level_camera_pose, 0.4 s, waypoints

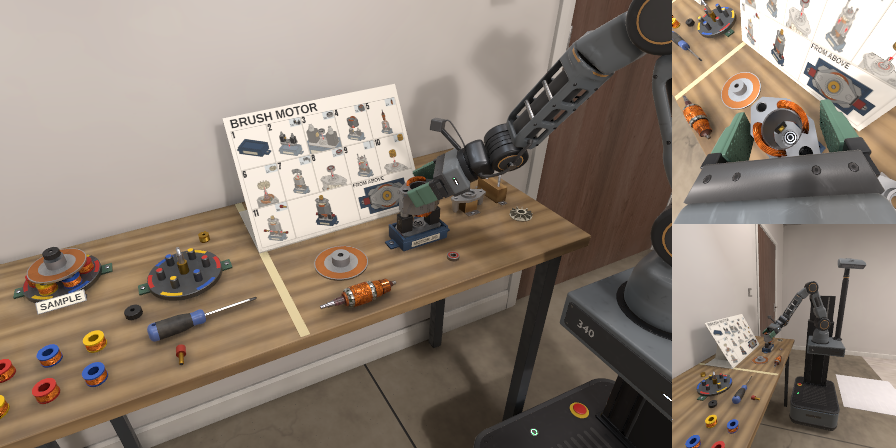R 145 507 884, -83 52 21, 25 1 97, 81. Base. Camera 634, -3 56 83, 100 6 0
R536627471417552521525501597081 B500500500

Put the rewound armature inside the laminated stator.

R539618469418554520524500597041
